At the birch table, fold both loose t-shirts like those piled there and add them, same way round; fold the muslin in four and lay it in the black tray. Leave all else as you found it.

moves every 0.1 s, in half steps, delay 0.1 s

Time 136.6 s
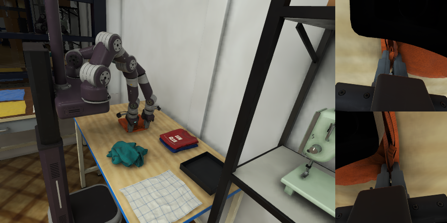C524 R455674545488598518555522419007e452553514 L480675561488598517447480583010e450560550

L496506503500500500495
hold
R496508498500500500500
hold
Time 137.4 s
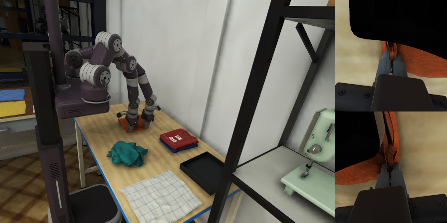C524 R455674545488598518555522419007e452553514 L480675561488598517447480583008e450560550

R493482501499496497500 L494480508499494502500
R492468503500494496500 L491466509497492501500
R492458503500494496500 L489456510497490501500
R493454506500494496500 L490452511497490501500
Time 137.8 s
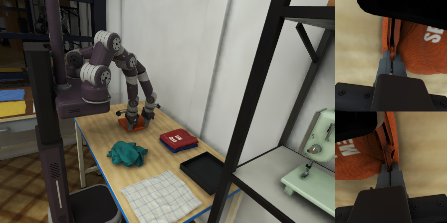C524 R455670545489598518557521421006e451549514 L479670563487598515444480581007e449555551

R494454504500490496500 L490452511496488500500
R496454505498488495500 L490452513496488500500
R497454505495488496500 L489454515494488499500
R497454505495488496500 L489454515495486497500
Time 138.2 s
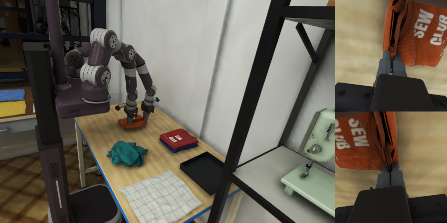C524 R454660546492598517563518425006e449538515 L477660565486598511437483576007e447545554

R497456505498488495500 L489454515495486497500e476466517
R497456505498488495500e496478505 L489454515494488499500e479468517
R497456501498488495500 L489454515494488499500
R500456500496486494500 L488456512496486498500
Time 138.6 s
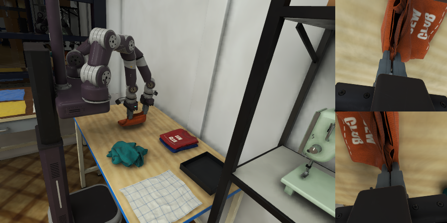C524 R454650548494599514571514431006e448528516 L475650569487599504430488570007e443536558

R502456501495480496500 L488456512497480496500
R505456498495474496500 L487454514497474496500
R508456497495472496500 L483456512497470496500
R510458494495470496500 L480456508498470495500
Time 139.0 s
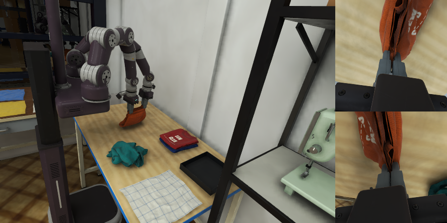C524 R454640548497599511581509442006e447519517 L473640572490599500420492559007e438527562

R511460492495470496500 L480458508498470495500
R511462492495474496500 L483462507498474495500
R510472494497480496500 L488472506499480497500
R505484494498488499500 L492482503500488500500
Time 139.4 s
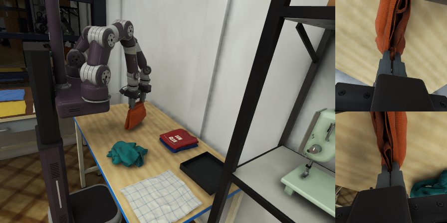C524 R457631547498600507592505460006e447512514 L469631574495600496408497540007e432518563

R502492496498494499500
L498496499500498500500
hold
hold
